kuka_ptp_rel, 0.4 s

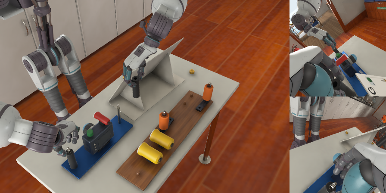R joints 66 72 -77 102 116 -71 -92, 481 -370 160, -3 2 -100, -34 94 2, 42, tips 21 27 153, 33 89 155, 9 90 154. L joints 89 42 -91 111 102 -55 -38, 535 -5 278, 0 1 -100, 17 98 1, 21, tips 22 -37 153, 35 -78 155, 9 -79 155. Torso joints 557. Base. Camera 1124 -718 1080, -43 57 -70, 80 60 0

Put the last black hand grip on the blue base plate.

R: PTP_REL {A1 -0.07, A2 -0.17, A3 -0.08, A4 -0.19, A5 -0.02, A6 -0.03, A7 0.01}
R: GRIP(42.4)
L: PTP_REL {A1 0.71, A2 -4.18, A3 -1.64, A4 4.53, A5 -6.01, A6 2.65, A7 10.50}
L: GRIP(6.0)
L: SET_thumb({thumb_x 0.0, thumb_y 1.1, thumb_z 0.0})
L: SET_index({index_x 0.2, index_y -1.2, index_z 0.1})
L: SET_middle({middle_x 0.2, middle_y -1.2, middle_z 0.3})
